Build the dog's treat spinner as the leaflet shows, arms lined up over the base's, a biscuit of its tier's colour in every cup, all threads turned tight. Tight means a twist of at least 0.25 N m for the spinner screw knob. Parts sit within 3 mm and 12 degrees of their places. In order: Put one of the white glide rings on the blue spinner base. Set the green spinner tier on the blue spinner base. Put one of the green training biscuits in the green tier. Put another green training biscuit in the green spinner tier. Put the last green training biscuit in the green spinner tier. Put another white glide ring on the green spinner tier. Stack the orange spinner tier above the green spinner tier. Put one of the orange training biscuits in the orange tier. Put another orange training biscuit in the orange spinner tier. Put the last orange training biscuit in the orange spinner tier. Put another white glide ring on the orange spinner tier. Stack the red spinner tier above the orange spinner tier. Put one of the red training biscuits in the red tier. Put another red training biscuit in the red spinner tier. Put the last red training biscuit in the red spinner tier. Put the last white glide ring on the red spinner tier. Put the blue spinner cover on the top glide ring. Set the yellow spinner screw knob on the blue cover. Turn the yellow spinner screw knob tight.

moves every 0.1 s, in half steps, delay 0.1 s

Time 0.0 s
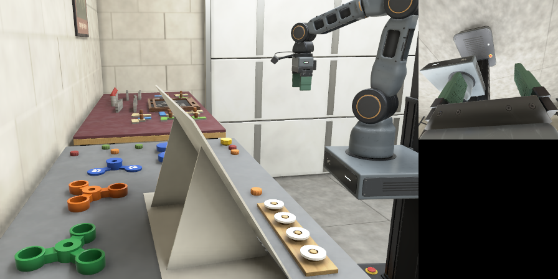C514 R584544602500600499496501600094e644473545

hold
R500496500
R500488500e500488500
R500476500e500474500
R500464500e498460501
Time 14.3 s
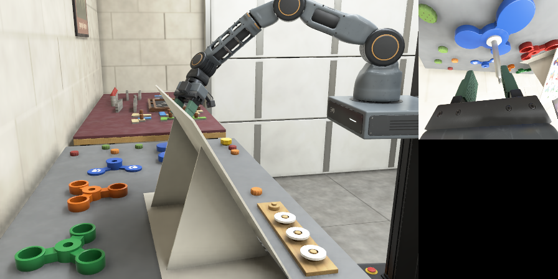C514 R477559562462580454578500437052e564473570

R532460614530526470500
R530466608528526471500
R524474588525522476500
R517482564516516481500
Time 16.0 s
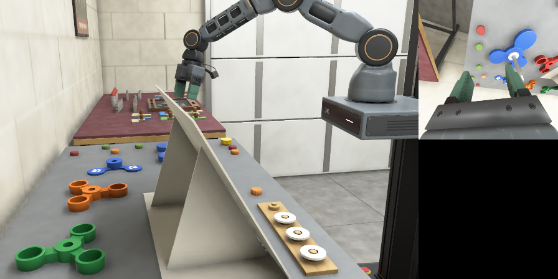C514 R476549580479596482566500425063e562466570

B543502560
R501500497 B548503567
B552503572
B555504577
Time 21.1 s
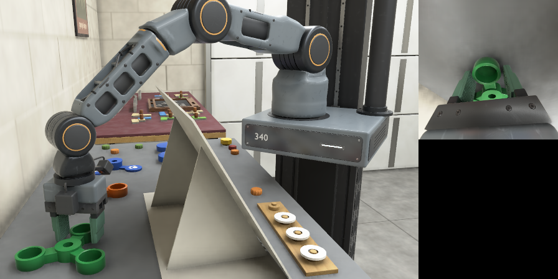C514 R440589409500600500600500490048e496489450

hold
hold
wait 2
R500476514
R502452535500496500500
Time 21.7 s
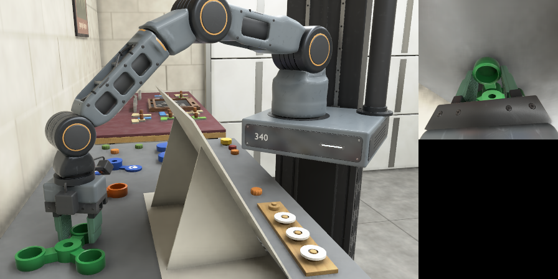C514 R441588410500600500600500490046e496487450

R502446574500490500500
R504456609500484500500
R505464628500482500500
R504464633502482499500
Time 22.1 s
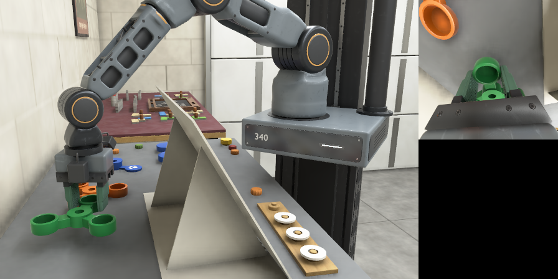C514 R441579426499600500600501499046e496475457

R505468630502482499500
R505470628502482499500
R509472615502484499500
R507474599500486500500
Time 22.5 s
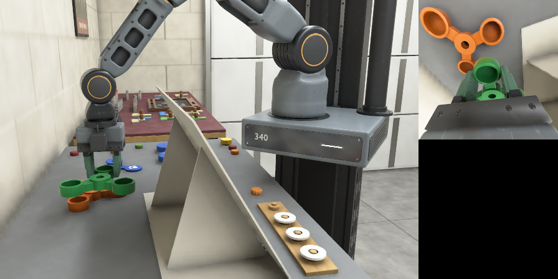C514 R442572453500600500599500511046e497462472

R508478589500486500500
R510480588502486499500
R515478592502486499500
R520474600502486499500
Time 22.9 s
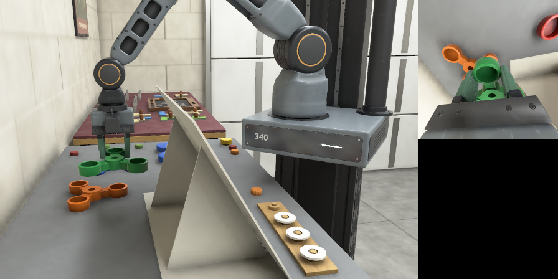C514 R444568472500600500598500522046e499455482

R526470613500484500500
R533468623500482500500
R539468624502482499500
R543468623502482499500
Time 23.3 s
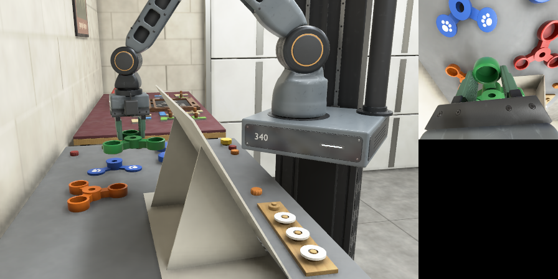C514 R449561496499600499594501533046e505448494

R548466623502482499500
R552466622502482499500
R557468619502482499500
R559468617502480499500
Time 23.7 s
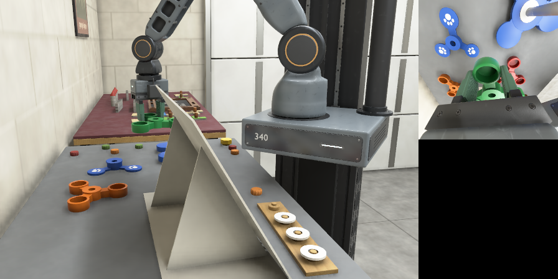C514 R459554521499600500589500546046e513441505

R560468616501480497500
R560468616501482497500
R561476618500482500500
R556488610500484500500
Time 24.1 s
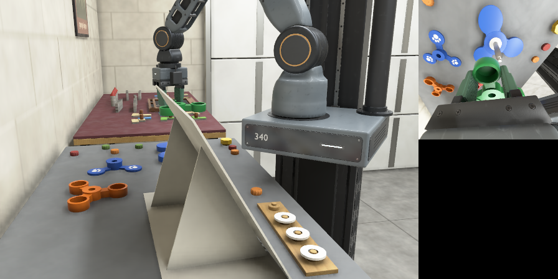C514 R471548545500600500582500557046e523438514

R540516579502488499500
R521538544502492499500
R507534517
hold
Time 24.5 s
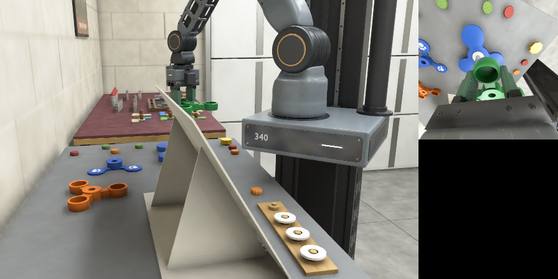C514 R479552560500600500577500564046e525439522

hold
hold
hold
hold
R473500496499500498500
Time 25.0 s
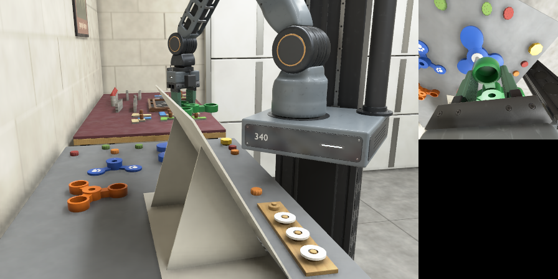C514 R479553560500600500577500564046e524440523

R447502490
R439508489498498497500
R447516490
R468524495
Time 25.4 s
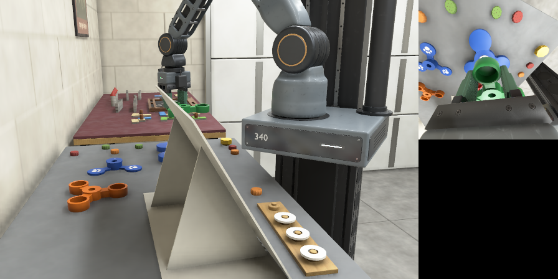C514 R469554558502600499576499564046e517445524

R486530497
R499532498
R502534499
R500552500
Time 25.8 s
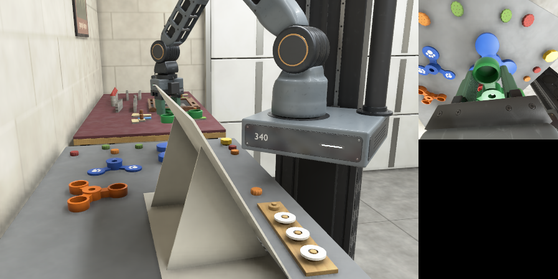C514 R466559558502600499576500565046e514447525

R498570501
R497580502
R497576502
R497564502
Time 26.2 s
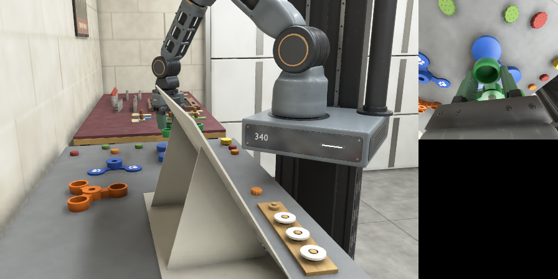C514 R467572557502600499576500565046e509455529

R497544502500500500512
R497522502
hold
hold
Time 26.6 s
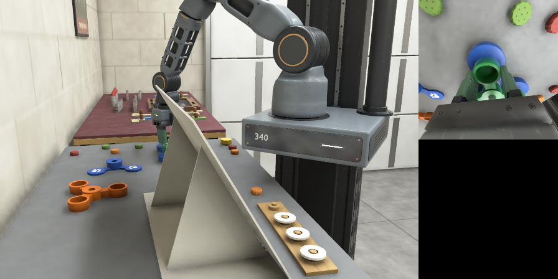C514 R467583557502600498576499565046e504461532

hold
hold
hold
hold
R500468500
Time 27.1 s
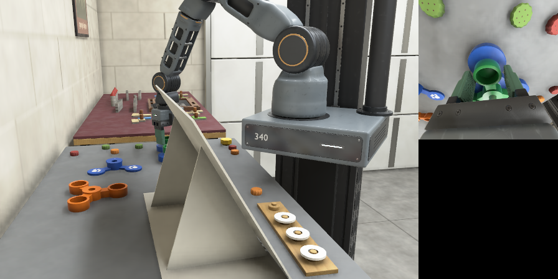C514 R466583558502600499576500565058e504461532

R492442503498502501485
R454446522499510503500
R415474542501518502500
R386502554503524501500
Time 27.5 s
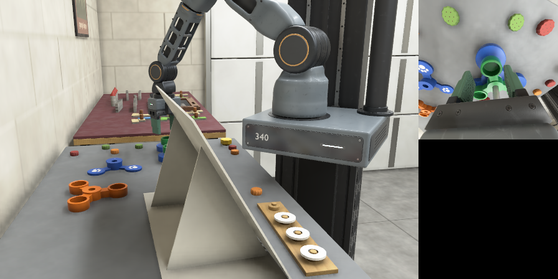C514 R461574560501600498579501561058e507458530

R387520551504524502500
R412530541502518503500
R440532529501512502500
R470522513501506502500
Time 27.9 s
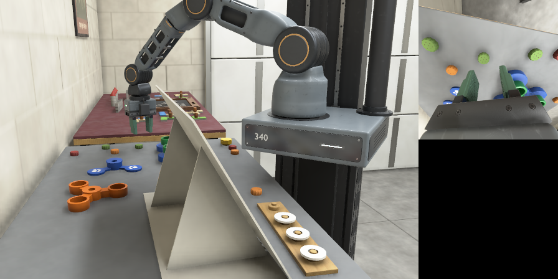C514 R440578570500600499587500549043e498473534

R491510504
hold
hold
hold
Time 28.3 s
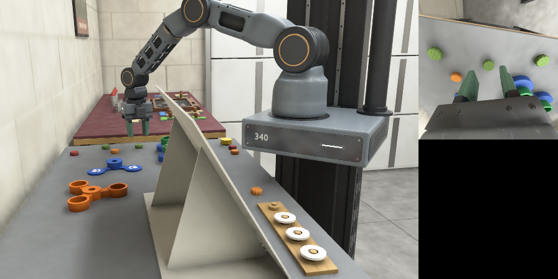C514 R438580571500600500588500547043e496479534

R501520497500502500500
R502540496
R503550498
R500538500
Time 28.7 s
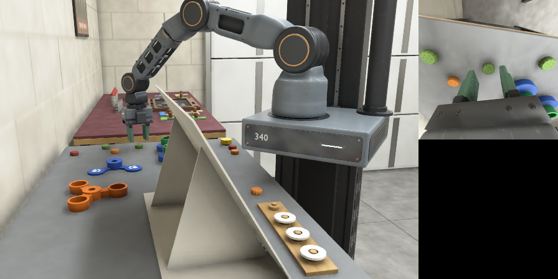C514 R438586570500600500589500546043e494483535

R500522500
hold
hold
R500498500500500500482
hold
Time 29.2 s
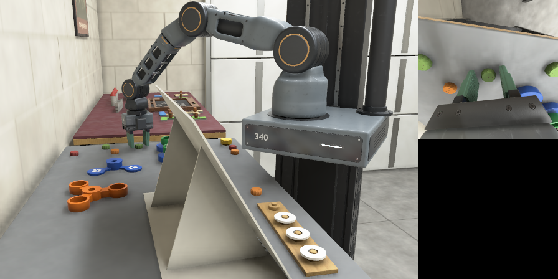C514 R438589570500600500589500546043e494485535

R500500500
hold
hold
hold
hold
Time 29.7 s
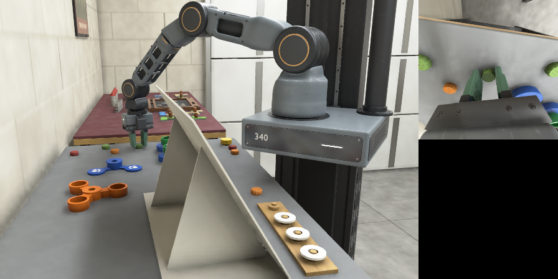C514 R438589570500600500589500546027e494485535

hold
R504472499
R512444497502502499500
R540428484502504499500
R572434467499508498500
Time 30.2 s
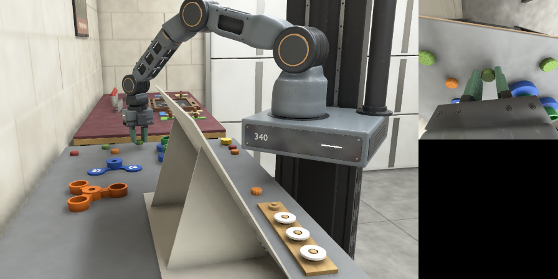C514 R439584570500600500589500546027e495480535

R595450459500510500500
R603470459500512500500
R586492466499510498500
R559506476499506498500
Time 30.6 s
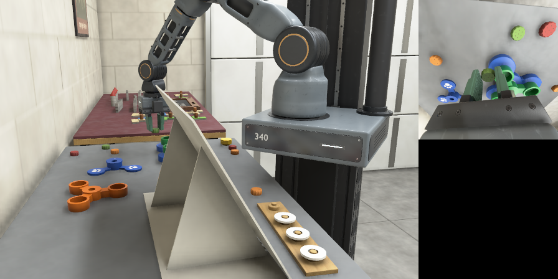C514 R456573563500600501592500540027e505460531

R530510487
hold
hold
hold
